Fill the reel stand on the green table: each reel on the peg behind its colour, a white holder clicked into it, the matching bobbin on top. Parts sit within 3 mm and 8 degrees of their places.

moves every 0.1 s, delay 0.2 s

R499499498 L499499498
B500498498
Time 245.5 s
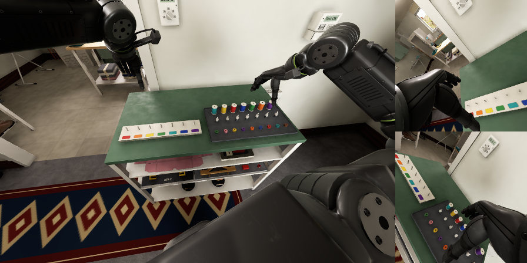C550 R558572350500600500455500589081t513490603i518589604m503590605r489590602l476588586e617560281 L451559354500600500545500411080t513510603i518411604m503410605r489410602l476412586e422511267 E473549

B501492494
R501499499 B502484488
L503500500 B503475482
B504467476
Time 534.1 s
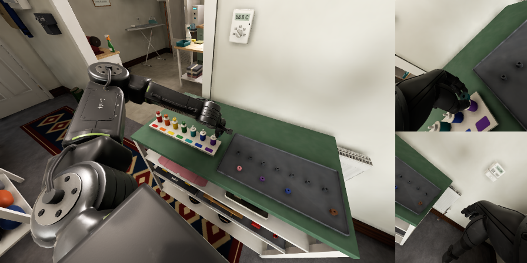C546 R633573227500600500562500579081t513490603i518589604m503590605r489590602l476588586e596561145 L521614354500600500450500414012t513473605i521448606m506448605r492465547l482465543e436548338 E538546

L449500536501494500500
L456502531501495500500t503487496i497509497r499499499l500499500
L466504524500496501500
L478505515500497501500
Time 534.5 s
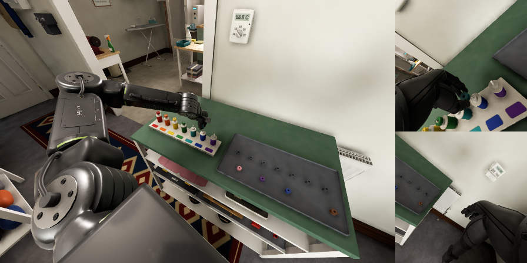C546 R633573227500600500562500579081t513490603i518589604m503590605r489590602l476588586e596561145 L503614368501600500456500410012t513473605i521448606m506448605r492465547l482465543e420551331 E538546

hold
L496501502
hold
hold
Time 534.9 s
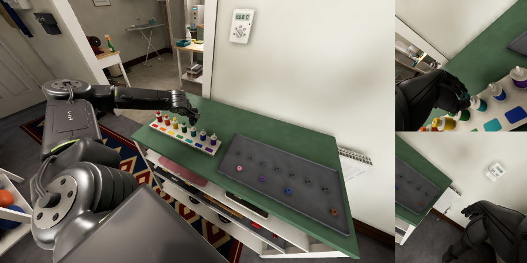C546 R633573227500600500562500579081t513490603i518589604m503590605r489590602l476588586e596561145 L494616374500600500460500408012t514473605i520448606m506449605r491464547l481464543e415553328 E538546

hold
hold
L501499499
L501499498
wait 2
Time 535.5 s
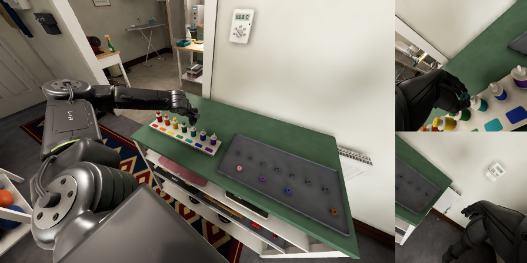C546 R633573227500600500562500579081t513490603i518589604m503590605r489590602l476588586e596561145 L494616374500600500460500408012t514473605i520448606m506449605r491464547l481464543e415553328 E538546

hold
L499502499
L498504499t501487496
L498506499
L499507499
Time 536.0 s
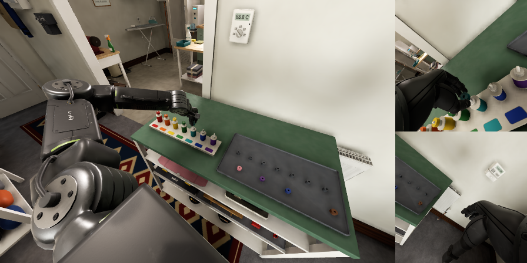C546 R633573227500600500562500579081t513490603i518589604m503590605r489590602l476588586e596561145 L494616374500600500460500408012t514473605i520448606m506449605r491464547l481464543e415553328 E538546

L499510499
L499512499
L499512500
L500509500
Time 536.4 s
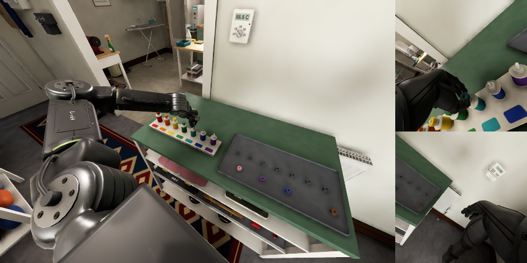C546 R633573227500600500562500579081t513490603i518589604m503590605r489590602l476588586e596561145 L494619374499600500460500408012t513473605i520448606m506448605r491464547l481464543e415554328 E538546

L500506499
L499503499
hold
hold
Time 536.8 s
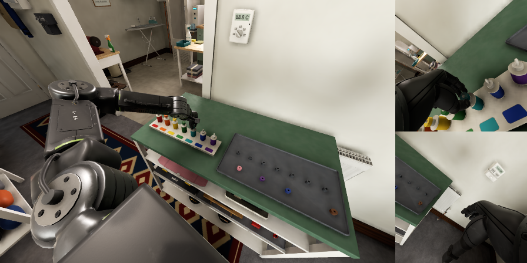C546 R633573227500600500562500579081t513490603i518589604m503590605r489590602l476588586e596561145 L494622374500600500460500408012t513474605i520448606m506449605r491464547l481464543e416554329 E538546

Lt501494499i499504499m500502500
Lt500499500i500499500m500500501
Lt500501500m500499500
Lt500501500i500498500m500498500
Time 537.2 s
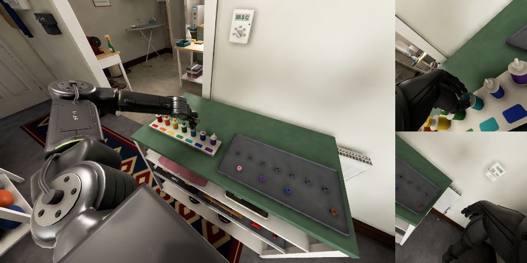C546 R633573227500600500562500579081t513490603i518589604m503590605r489590602l476588586e596561145 L494622374500600500460500408013t513474605i520448606m506449605r491464547l481464543e416555329 E538546

Lt500502500i500498500m500497500
Lt500502500i500497500m500497500
Lt500508499i500491499m500491500r500501503l501502502
Li500492499m500493500l500501502
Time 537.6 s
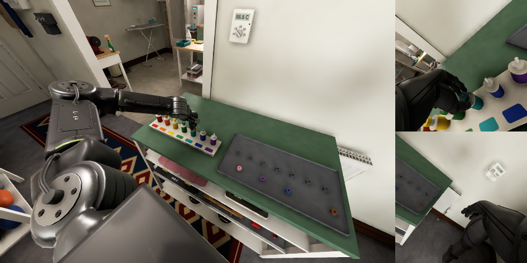C546 R633573227500600500562500579081t513490603i518589604m503590605r489590602l476588586e596561145 L494622374500600500460500408018t513476605i520446606m505446605r491464547l481464543e416555329 E538546

Lt500505499i500495499r500502506l500501503
Lt500502500i500499500r500500504l500501502
Lr500500503l501502503
Lr500500502l501501503
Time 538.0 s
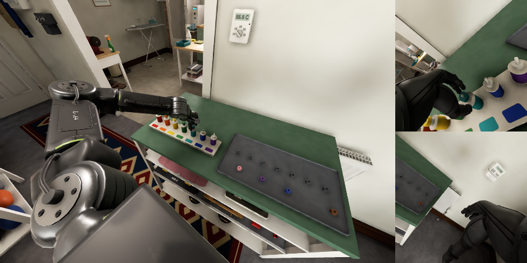C546 R633573227500600500562500579081t513490603i518589604m503590605r489590602l476588586e596561145 L494622374500600500460500408032t513483604i520438605m506439605r491466551l481466545e416555329 E538546

Ll501501502
L500498499r500500502
L500493499r500500501l500500501
L501485498500501499500
L508479492500503499500r500501501
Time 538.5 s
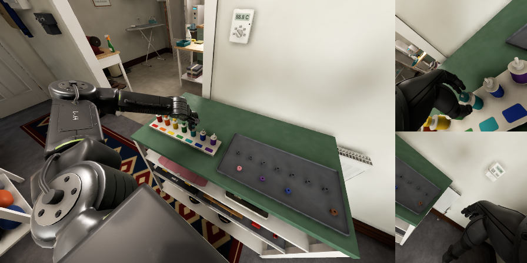C546 R633573227500600500562500579081t513490603i518589604m503590605r489590602l476588586e596561145 L494622374500600500460500408032t513484605i520438605m506439605r491466554l482468549e416555329 E538546

L521478482500505500500l500500501
L535484471500506500500
L546490464500507500500
L550496461500507500500
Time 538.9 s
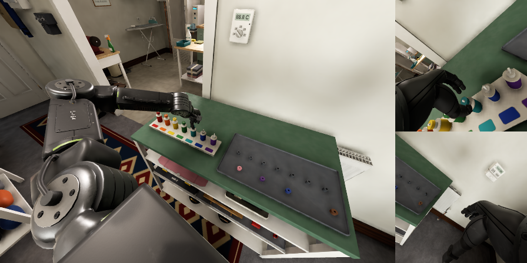C546 R633573227500600500562500579081t513490603i518589604m503590605r489590602l476588586e596561145 L498616371500600500456500410032t513484605i520438605m506439605r491466556l482468550e416554329 E538546

L552498459500507500500
L551499459500507500500
L551499458500507500500
L551500459499507499500e554493516
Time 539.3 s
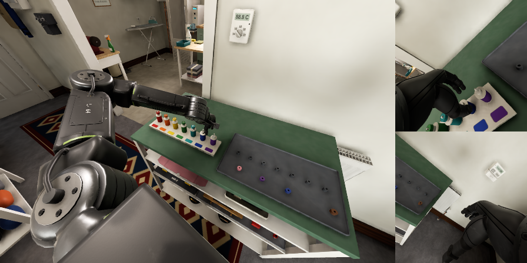C546 R633573227500600500562500579081t513490603i518589604m503590605r489590602l476588586e596561145 L513614359500600501450500413032t513484605i520438605m506439605r491466556l482468550e428551335 E538546

L551500459499507499500e557492513
L551500459500507499500e560493509
L551499459500508500500e561496505
L551499459500507500500e562497501
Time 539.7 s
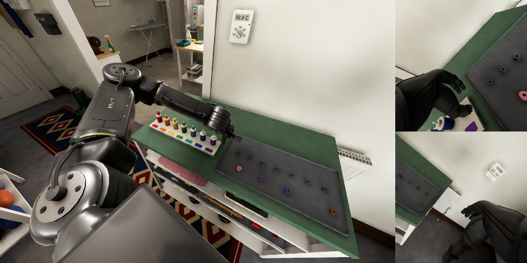C546 R633574227500600500562500579081t513490603i518589604m503590605r489590602l476588586e595561145 L533615343500600500443500418032t513484605i520438605m506439605r491466556l482468550e446549341 E538546

L551499459499507499500
L551499459500507499500e560499493
L551500459500508499500e562493487
L551499459500508499500e560490483
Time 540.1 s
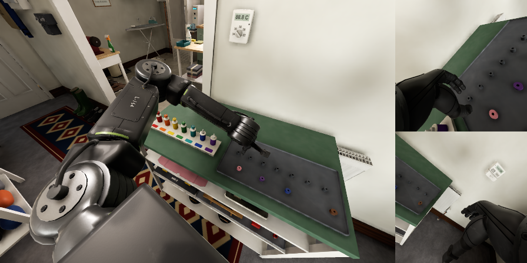C546 R633573227500600500562500579081t513490603i518589604m503590605r489590602l476588586e595561145 L551614329499600500436500423032t513484605i520438605m506439605r491466556l482468550e467547342 E538546

L550499460500507499500e558494479
L550500459500507499500e554500477
L550500460500507499500e551505475
L549504461500507499500e550510472
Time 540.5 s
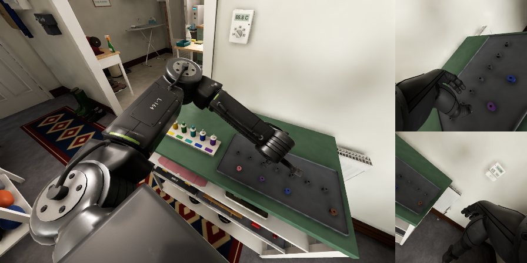C546 R633573227500600500562500579081t513490603i518589604m503590605r489590602l476588586e595561145 L569614315499600500429500429032t513484605i520438605m506439605r491466556l482468550e488545336 E538546

L547512463500507499500e546515471
L537524471500507499500e535526477
L521538483500507499500
L507543494500506499500
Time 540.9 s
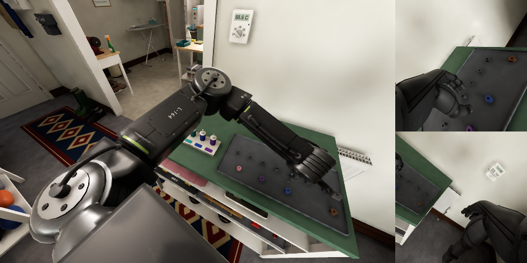C546 R632573227500600500562500579081t513490603i518589604m503590605r489590602l476588586e595561145 L584616303499600500424500435032t513484605i520438605m506439605r491466556l482468550e506547327 E538546

L499540500500505499500
L497527501
L498514501
hold
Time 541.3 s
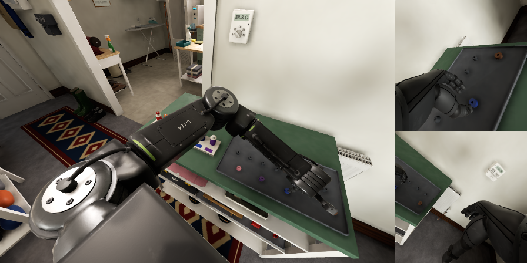C546 R632573227500600500562500579081t513490603i518589604m503590605r489590602l476588586e595561145 L590631298499600500419500441032t513484605i520438605m506439605r491466556l482468550e511558323 E538546

hold
hold
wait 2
L498499500
L497499501
